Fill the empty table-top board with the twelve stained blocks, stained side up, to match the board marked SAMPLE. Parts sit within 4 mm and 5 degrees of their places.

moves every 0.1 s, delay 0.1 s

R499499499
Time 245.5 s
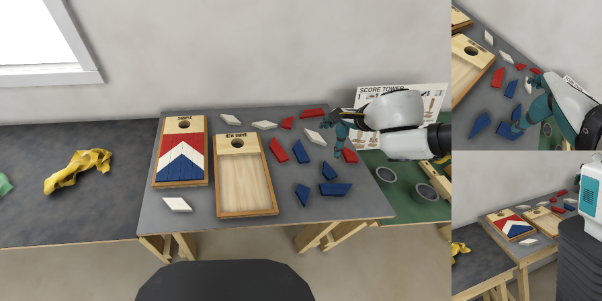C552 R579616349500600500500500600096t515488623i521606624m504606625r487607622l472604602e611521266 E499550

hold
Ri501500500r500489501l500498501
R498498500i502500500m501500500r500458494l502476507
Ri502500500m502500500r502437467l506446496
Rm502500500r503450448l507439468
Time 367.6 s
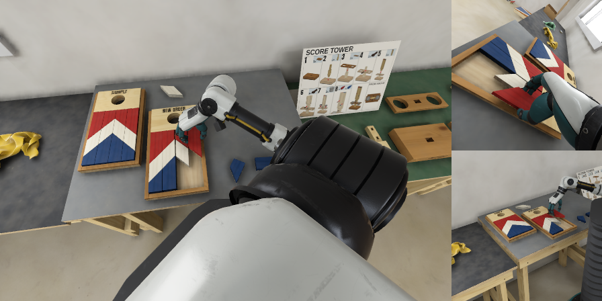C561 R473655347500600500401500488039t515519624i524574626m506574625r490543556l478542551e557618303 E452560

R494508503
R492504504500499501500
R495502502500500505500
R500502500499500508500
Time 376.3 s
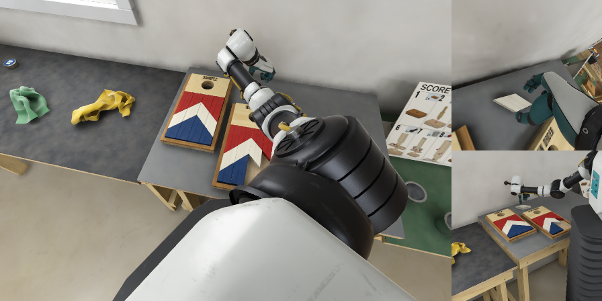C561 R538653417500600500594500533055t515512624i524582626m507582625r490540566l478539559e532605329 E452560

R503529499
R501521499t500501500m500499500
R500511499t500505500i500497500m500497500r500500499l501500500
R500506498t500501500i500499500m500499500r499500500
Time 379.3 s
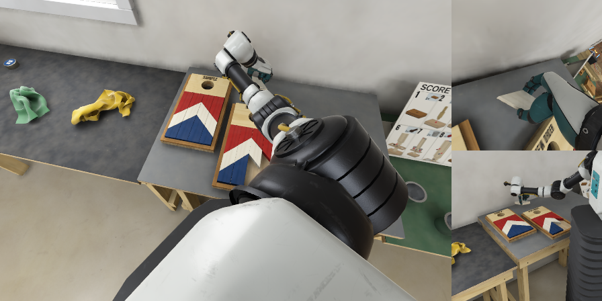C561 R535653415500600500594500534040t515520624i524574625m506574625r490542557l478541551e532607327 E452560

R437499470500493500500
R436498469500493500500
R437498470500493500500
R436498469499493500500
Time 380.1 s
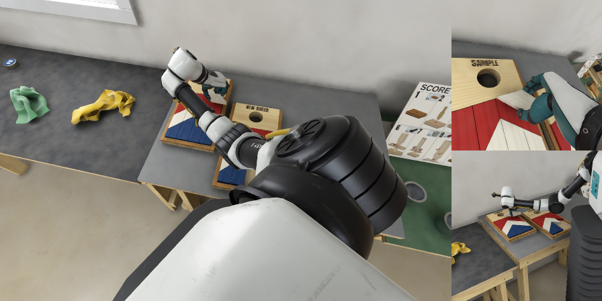C561 R489653396500600500586500550040t515520624i524574625m506574625r490542556l478542551e506617313 E452560

R437499469500493501500
R446498473500494500500
R460499480500495500500
R477498488
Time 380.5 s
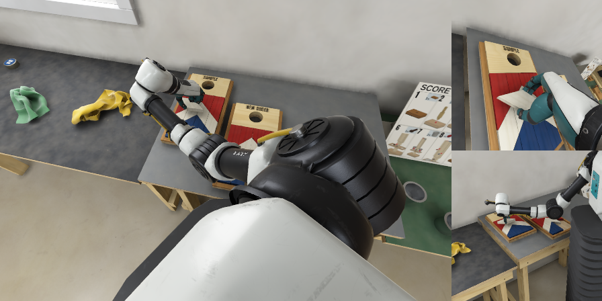C561 R466653385500600500581500558040t515520624i524574625m506574625r490542556l478542551e491616305 E452560

R490498494
R498498498
hold
hold
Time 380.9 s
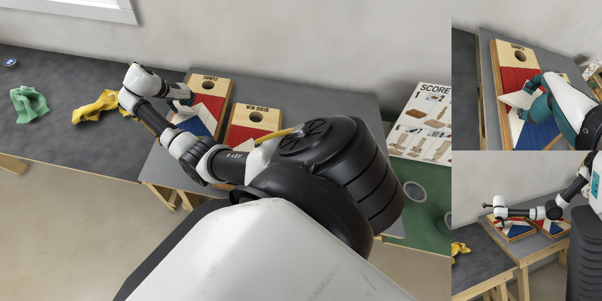C561 R460653383500600500580500560040t515520624i524574625m506574625r490542556l478542551e487615303 E452560

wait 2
B499503495
B498508485
B497514473
B495519462
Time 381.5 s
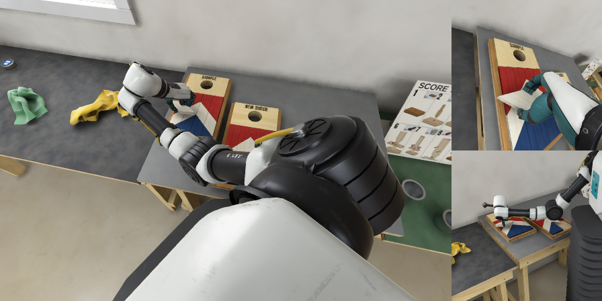C561 R460653382500600500580500560040t515520624i524574625m506574625r490542556l478542551e487614302 E452560

B494524453
B493529444
B493534435
B492537428
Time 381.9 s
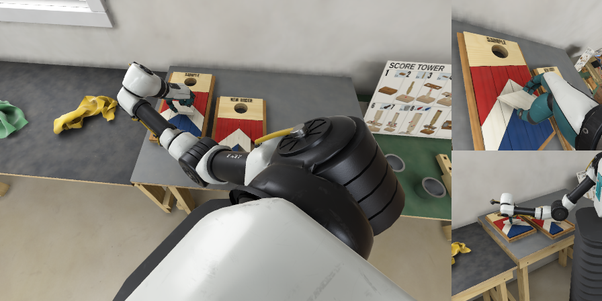C561 R459653382500600500580500560040t515520624i524574625m506574625r490542556l478542551e487615301 E452560

B492540423
B491542419
B491543417
B491544416
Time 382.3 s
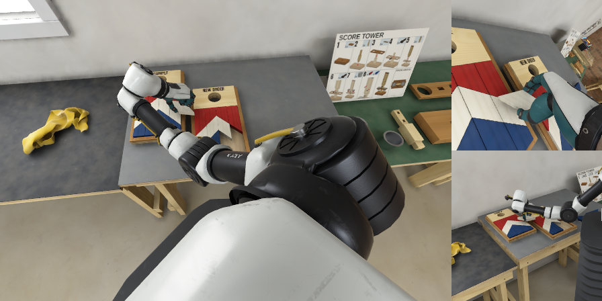C561 R459653383500600500580500560040t515520624i524574625m506574625r490542556l478542551e486614303 E452560

B491543416
B491542418
B492540423
B492538428
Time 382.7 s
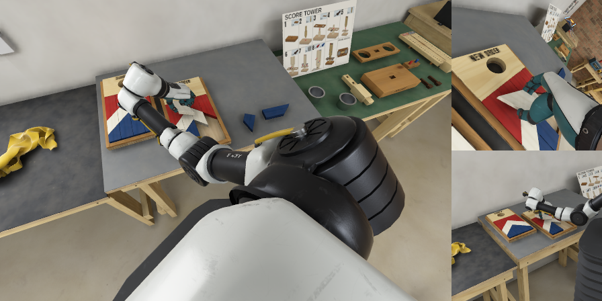C561 R460652383500600500580500560040t515520624i524574625m506574625r490542556l478542551e487615304 E452560

B493534435
B494529443
B494524452
B495519462
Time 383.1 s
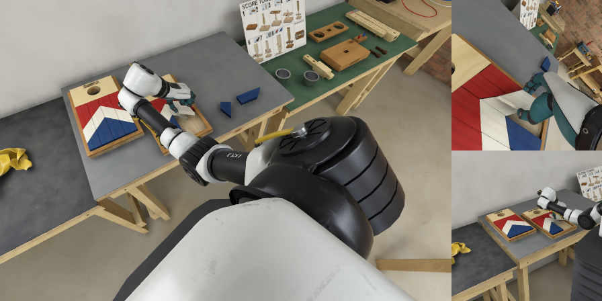C561 R460652383500600500580500560040t515520624i524574625m506574625r490542556l478542551e487615304 E452560

B496514473
B498509484
hold
hold
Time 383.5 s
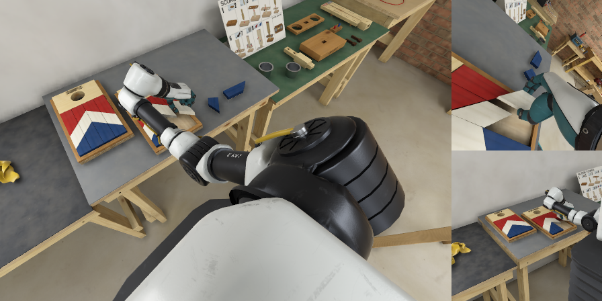C561 R460653383500600500580500560040t515520624i524574625m506574625r490542556l478542551e487615304 E452560

hold
hold
hold
hold
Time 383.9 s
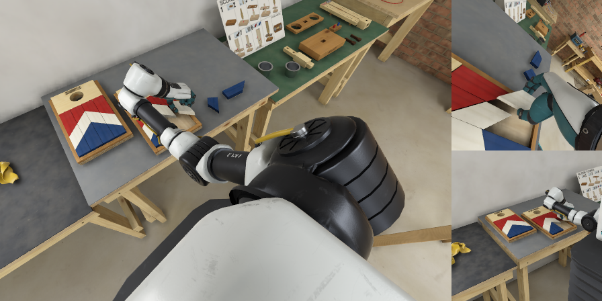C561 R460653383500600500580500560040t515520624i524574625m506574625r490542556l478542551e487614303 E452560

hold
hold
hold
R499503498
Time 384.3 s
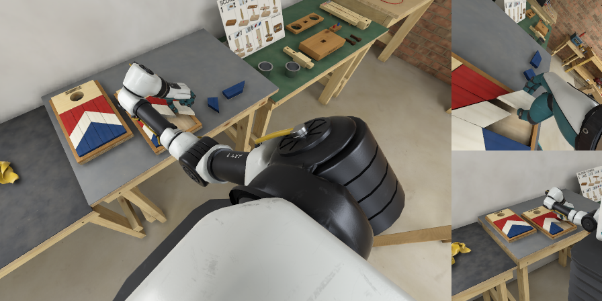C561 R460653383500600500580500560040t515520624i524574625m506574625r490542556l478542551e487615303 E452560

R498508497501500499500
R498512497
R497511498
R492507502
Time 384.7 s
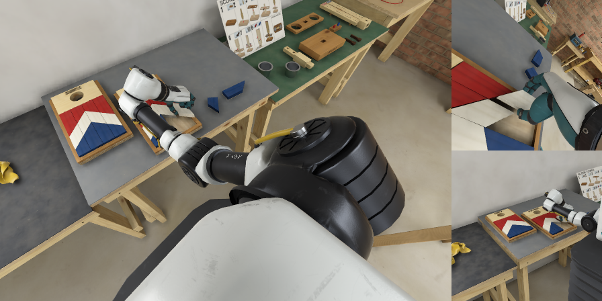C561 R459656382501600501580499560040t515520624i524574625m506574625r490542556l478542551e487615302 E452560

R486503505500500501500
R488501505498500504500
R496502502495500506500
R503502501494500508500
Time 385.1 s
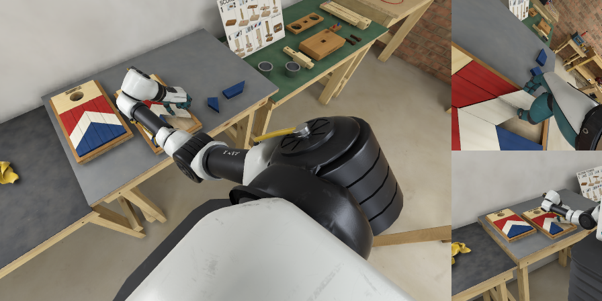C561 R455658384498600499580502560039t515520624i524574625m506574625r490542556l478542551e484612304 E452560

R504502500494500508500t502514498m499492498r500501500
R502501500496500506500
hold
hold
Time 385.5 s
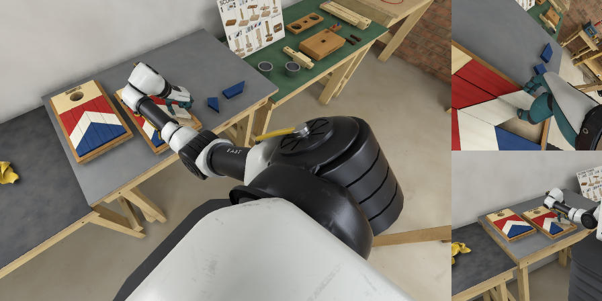C561 R456659385489599492580513559040t515519624i524574625m506574625r490543556l478542551e487612307 E452560

hold
Rt501508499i500497500m500497499
Rt500499500i500499500m500499500
Rt500498500i500502500m500502500
Rt500496500i500504500m500504500
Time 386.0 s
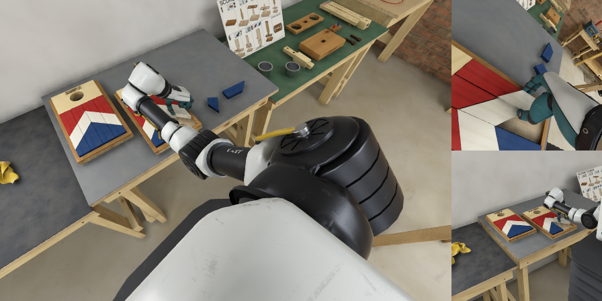C561 R456659385489599492580513559042t515518625i524574626m506574625r490543556l478542551e487612307 E452560

Rt500497500i500505500m500504500
hold
R501499499i500504500m500502500
hold
R501496499501500499500t500498500i500505500m500504500r500498504l500499501
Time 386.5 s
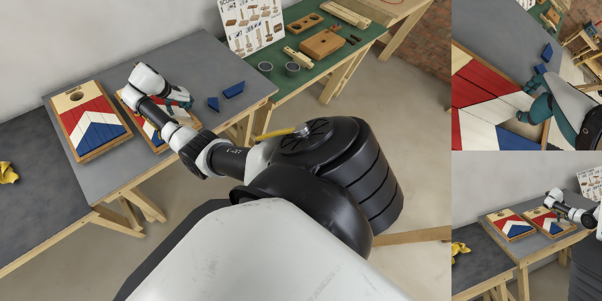C561 R456659385489599492580513559048t515514625i523577625m506578625r490543556l478542551e487612307 E452560

R500489498502500497500t500499500i500505500r500499504l501498505
R503483500504497494500t500498500i500505500m500504500r500497505l500499504
R508479503507492492500i500501500m500501500r500499505l501498504
R522484512507482493500r500499505l501498503
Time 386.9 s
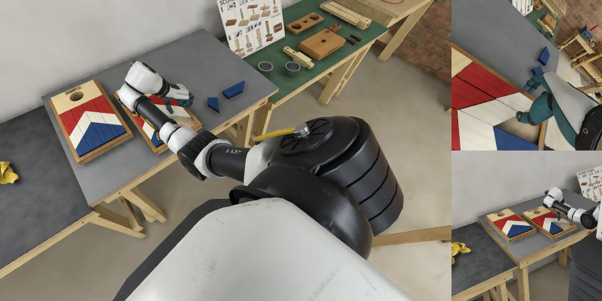C561 R457656385494600495579507561055t515513625i523583625m506582625r490540561l478540555e486612306 E452560

R539491523504470496500r500501503l501499503
R554496532502461499500i500499500r500500502
R559498535501457500500l500500501
R559498535501456500500r500500501l500500501
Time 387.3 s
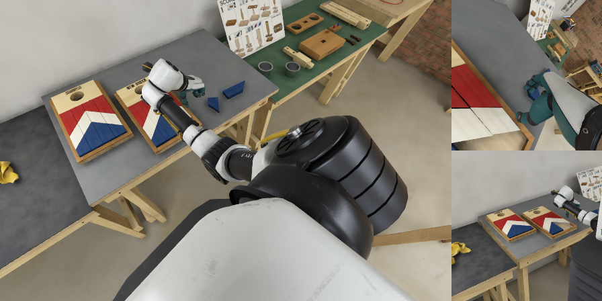C561 R472653394500600500549500587055t515512625i523582625m506582625r490540565l479539558e500619306 E452560

R557497534500456500500l500500501
R555497533500457500500
R553497532500459501500
R550500530500461501500
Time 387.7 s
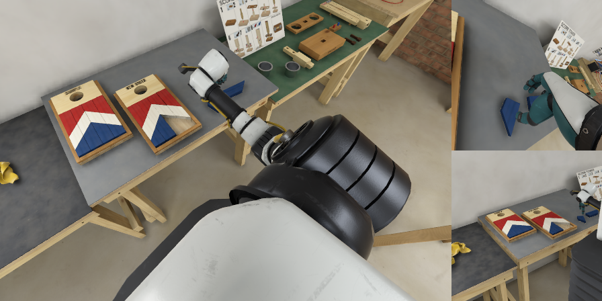C561 R490653405501600500502500600055t515512625i523582625m506582625r490540566l479539559e532619313 E452560

R548503528500464501500
R540505524500471501500
R529506517501479501500
R516504510501488501500
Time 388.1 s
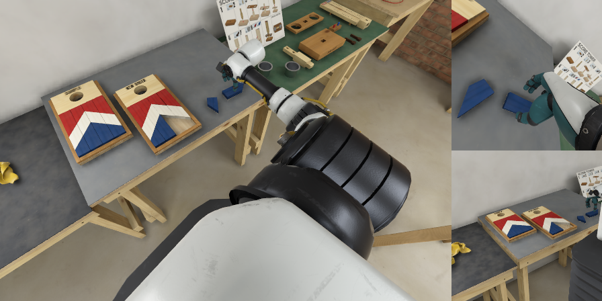C561 R509655416501600499453501588055t515512625i523582625m506582625r490540566l479539559e554606321 E452560

R507502504
hold
hold
hold
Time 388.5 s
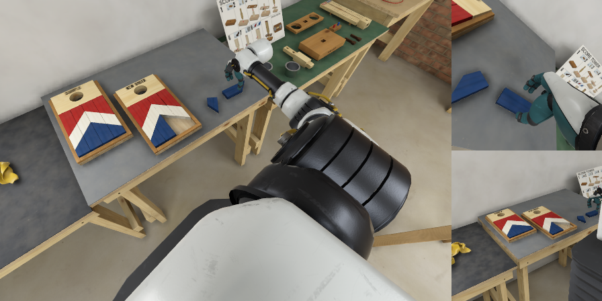C561 R512656418500600500447500585055t515512625i523582625m506582625r490540566l479539559e556603323 E452560

hold
hold
R500499498
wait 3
R500506499
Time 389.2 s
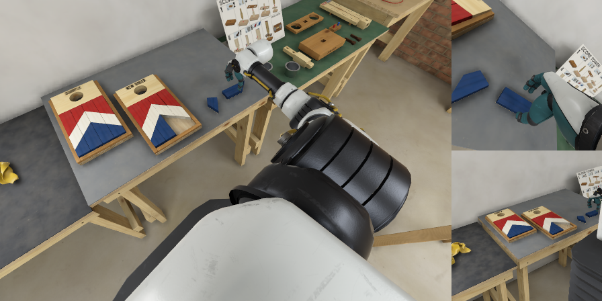C561 R513656418500600500447500585055t515512625i523582625m506582625r490540566l479539559e556603323 E452560

R499513498
R499518498
R499516498t500501500
R500512498t500505500i500497500m500498500r500500499
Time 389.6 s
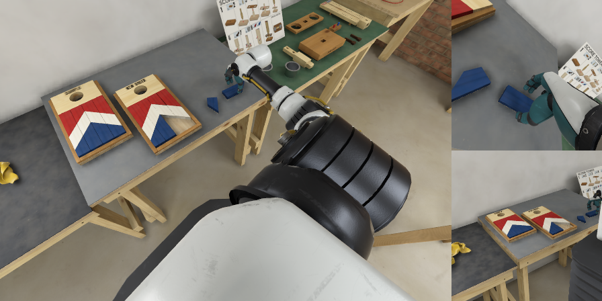C561 R512662418500600500447500585055t515512625i523582625m506582625r490540566l479539559e554605322 E452560

R500507498t500501500i501500500m501500500r500499500
Rt500505500i500497500m500497500r500500499
Rt500498500i500500501m500499500r500500501
Ri500499500
R499498499t500504500i500495500m500495500
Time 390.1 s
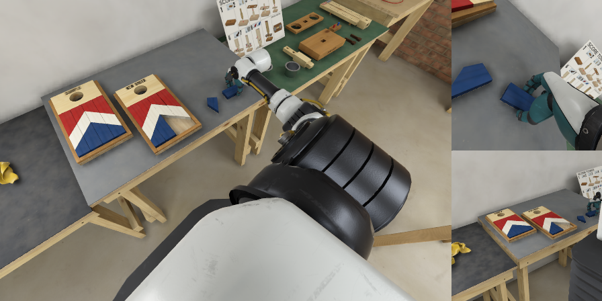C561 R513665418500600500447500585049t515516625i524580625m506580625r490540566l479539559e552606322 E452560

Rt500505500
Ri500495500m500495500
Rt500504500i500494500m500495500
Rt500501500i500499500m500499500
Rt500507498i500498499m500498499r500500498
Rt501513498i499496499m500496499r500500497l501500498
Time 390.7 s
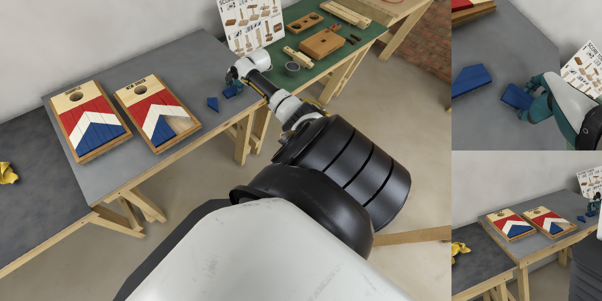C561 R512665418500600500447500585042t515517625i524574626m506574625r490540566l479539559e552606322 E452560

Rt501516497i499493499m500494498r500500497
Rt501514498r500500497l501501497
Rt501514497i499491498m500492498r500500497
Rr500500497l501500497
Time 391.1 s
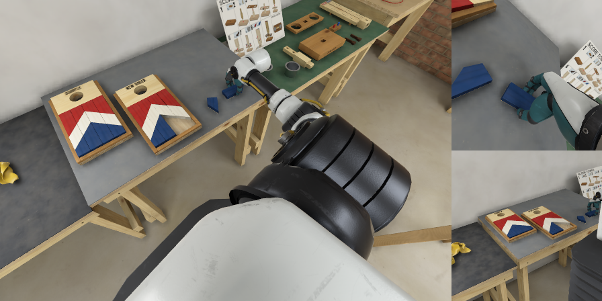C561 R512665418500600500447500585040t515520624i524575626m506575625r490540563l479539556e552606322 E452560

Rr500500497l500500498
hold
Rt501515497i500493499m500494498r500501497l500500498
hold
hold
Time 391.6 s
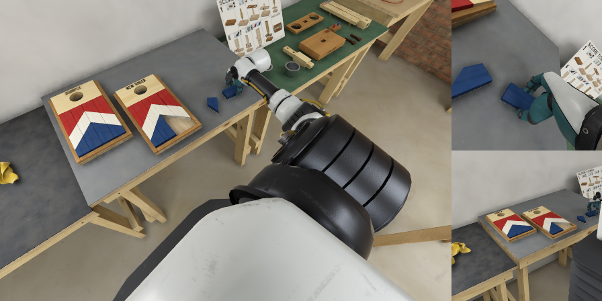C561 R512665418500600500447500585039t515519624i524574625m506574625r490540559l479539554e552606322 E452560

R500497499r499501498l500501499
hold
hold
R499489498r500502499l500501499
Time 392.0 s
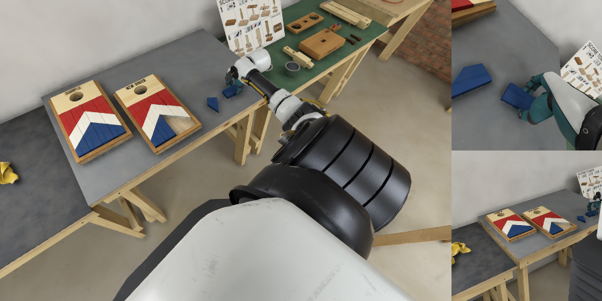C561 R512664418500600500447500585040t515519624i524574625m506574625r490541557l478540552e552606322 E452560

R499481498
R498474497500498500500
R497473496499497500500
R494476493499494500500
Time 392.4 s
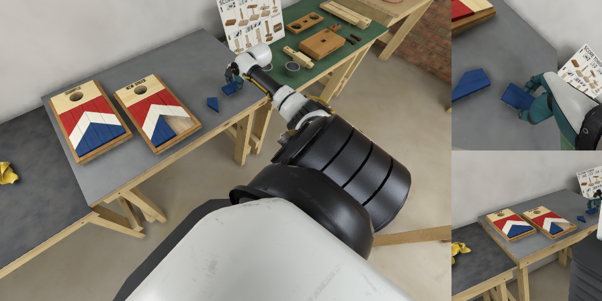C561 R512658418500600500446500584040t515519624i524574625m506574625r490543556l478541551e554604322 E452560

R489481489500491500500
R476489477500481500500
R464494466500470500500
R456497459500463500500
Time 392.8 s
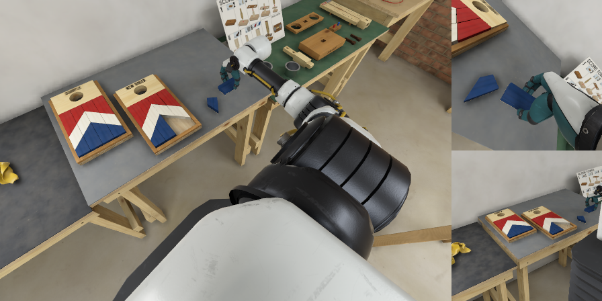C561 R506653412500600500433500574040t515519624i524574625m506574625r490543556l478541551e558602323 E452560

R454498458500462500500
R453498457500461501500
R454498458499461500500
R454498458499461500500
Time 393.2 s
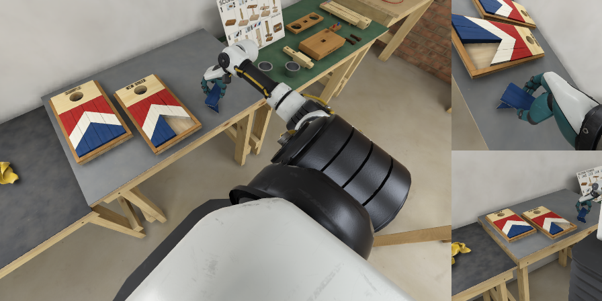C561 R489653397500600500406500533040t515519624i524574625m506574625r490543556l478541551e554605322 E452560

R453498458499462500500
R453498457500461501500
R453498457500461501500
R454501458499462500500
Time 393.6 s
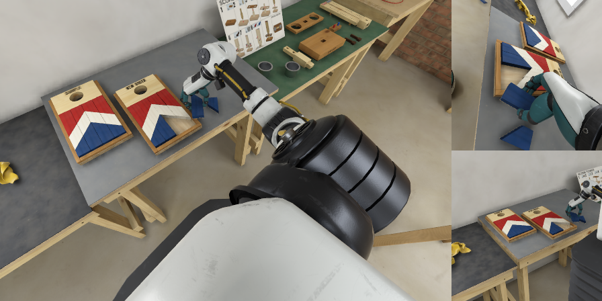C561 R472653382500600501401500484039t515519624i524574625m506574625r490543556l478541551e539611322 E452560

R456503459499463500500
R465504467499471500500
R477503478500480500500
R490502489
